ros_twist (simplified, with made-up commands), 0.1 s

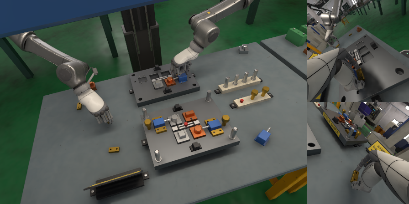R 559 -297 42, 3 2 -100, 89 45 4, 21, tips 14 22 134, 20 71 136, 7 47 75, -11 44 66. L 408 84 47, -3 -4 -100, -4 100 -4, 26, tips 13 -19 134, 17 -74 135, 7 -48 67, -11 -47 60. Base. Camera 1077 -161 643, -67 9 -74, 26 96 -11

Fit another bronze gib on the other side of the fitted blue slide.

right_twist: {linear: {x: -0.049, y: 0.219, z: 0.030}, angular: {x: 0.01, y: -0.02, z: 0.57}}
right_gripper: {position: 0.006}
right_thumb: {thumb_x: 0.000, thumb_y: 0.000, thumb_z: 0.000}
right_index: {index_x: 0.000, index_y: 0.000, index_z: 0.000}
right_middle: {middle_x: 0.000, middle_y: 0.001, middle_z: -0.017}
right_ring: {ring_x: 0.000, ring_y: 0.000, ring_z: -0.012}
left_twist: {linear: {x: 0.000, y: 0.003, z: 0.060}, angular: {x: 0.00, y: 0.00, z: 0.00}}
left_gripper: {position: 0.032}
left_thumb: {thumb_x: -0.010, thumb_y: 0.032, thumb_z: -0.010}
left_index: {index_x: -0.002, index_y: -0.073, index_z: -0.005}
left_middle: {middle_x: 0.000, middle_y: 0.010, middle_z: 0.041}
left_ring: {ring_x: 0.000, ring_y: 0.011, ring_z: 0.030}
cmd_vel: {linear: {x: 0.000, y: 0.000}, angular: {z: 0.00}}
